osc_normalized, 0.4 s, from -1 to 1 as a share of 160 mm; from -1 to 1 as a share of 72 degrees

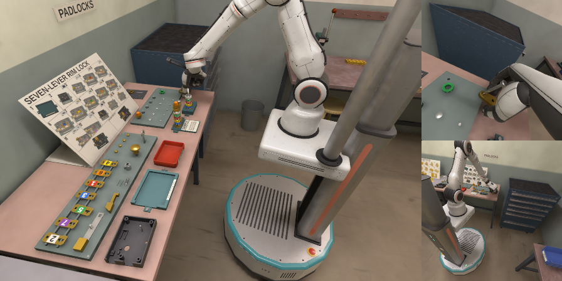R 659 -141 846, 26 2 -96, 19 -98 3, 42, tips 21 35 177, 34 100 178, 9 97 178, -14 58 90, -31 56 82. Base. Camera 148 850 1443, 26 -72 -65, -93 -36 3

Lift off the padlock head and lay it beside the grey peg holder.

[-0.002, 0.002, 0.094, 0.000, 0.000, 0.000, 0.42, -0.001, 0.006, 0.000, 0.000, -0.008, 0.001, 0.000, 0.000, 0.000, 0.000, -0.002, 0.017, 0.006, 0.000, 0.014, 0.000, 0.000, 0.000]
